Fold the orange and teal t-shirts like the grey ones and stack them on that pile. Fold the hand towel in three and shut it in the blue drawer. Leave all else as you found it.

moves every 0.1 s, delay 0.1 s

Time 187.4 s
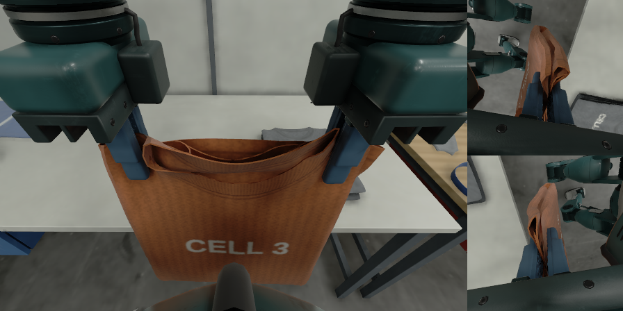C542 R523539286500600500501500400007e596500286 L472539286500600500499500600007e400499286 E500542

B533462500
B534461501
B534461501
B534461501
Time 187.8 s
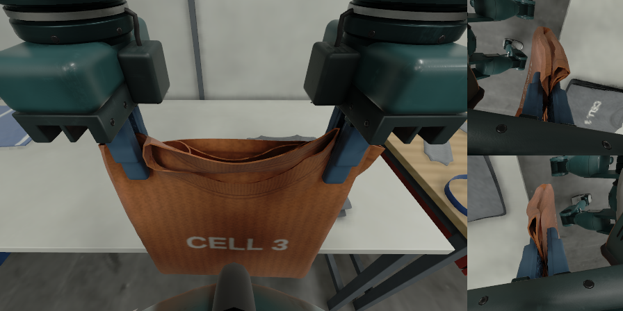C542 R523539286500600500501500400007e596500286 L472539286500600500499500600007e400499286 E500542

B533462500
B532463500
B531464500
B530466501
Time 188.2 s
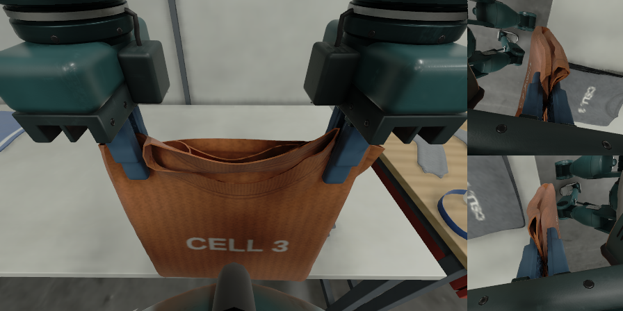C542 R523539286500600500501500400007e596500286 L472539286500600500499500600007e400499286 E500542

B528468501
B526470501
B523473500
B521476500
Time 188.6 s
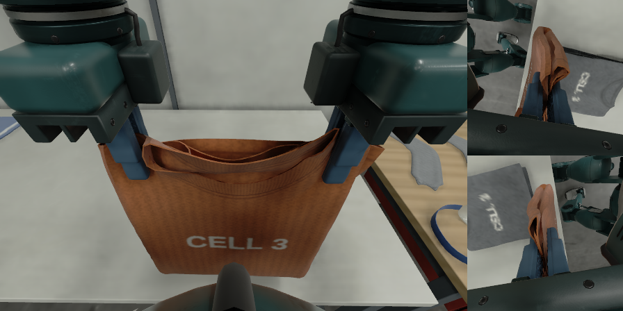C542 R523539286500600500501500400007e596500286 L472539286500600500499500600007e400499286 E500542

B519479500
B516481501
B513485500
B509489500
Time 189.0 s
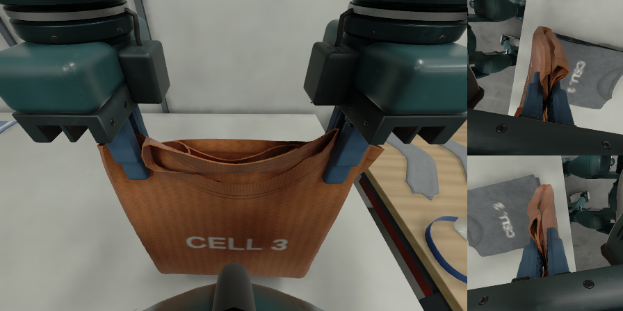C542 R523539286500600500501500400007e596500285 L472539286500600500499500600007e400499286 E500542

B506493500
B503496500
hold
hold
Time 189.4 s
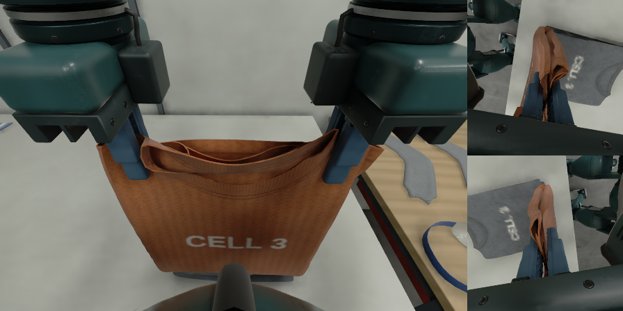C542 R523539286500600500501500400007e596500286 L472539286500600500499500600007e400499286 E500542

hold
hold
hold
hold
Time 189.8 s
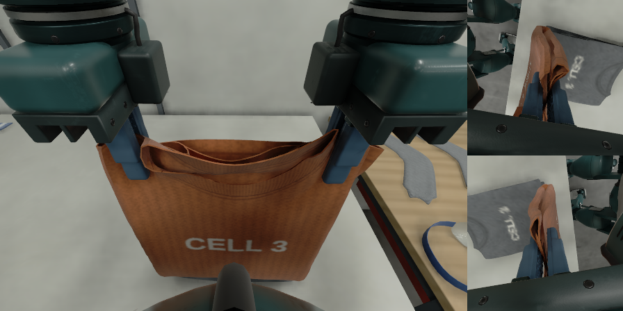C542 R523539286500600500501500400007e596500286 L472539286500600500499500600007e400499286 E500542

hold
hold
hold
hold
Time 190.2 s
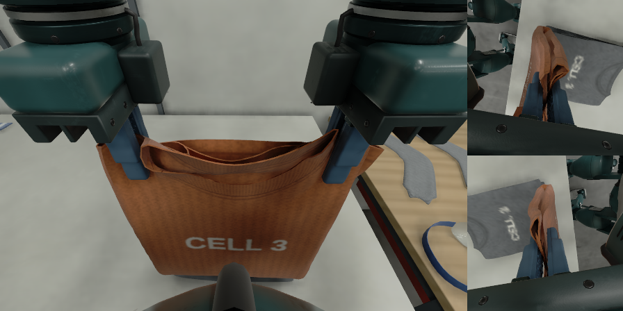C542 R523539286500600500501500400007e596500286 L472539286500600500499500600007e400499286 E500542

hold
R502505502 L502505503
R503511503499501500500 L503511505499501500500
R504514504499502500500 L504514506499502500500
